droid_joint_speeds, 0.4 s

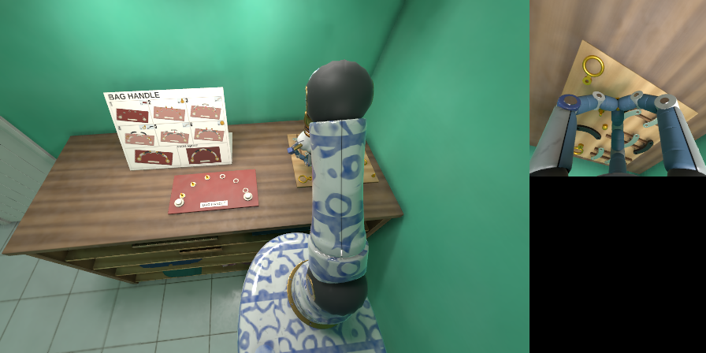R joints -5 33 -18 104 14 44 -21, 516 -68 62, 1 0 -100, 100 1 1, 2, tips 0 -9 132, 8 4 132, -8 4 132. Torso joints 517. Base. Head -6 56. Camera 11 144 710, 56 -6 -82, -10 -99 0

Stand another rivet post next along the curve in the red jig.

[-0.46, -0.06, 0.04, 0.05, -0.05, -0.01, 0.52, 1.00, 0.000, 0.000, 0.000, 0.000, 0.000, 0.000, 0.000, 0.000, 0.000, 0.000, 0.000, 0.000, 0.000, 0.00, 0.00]
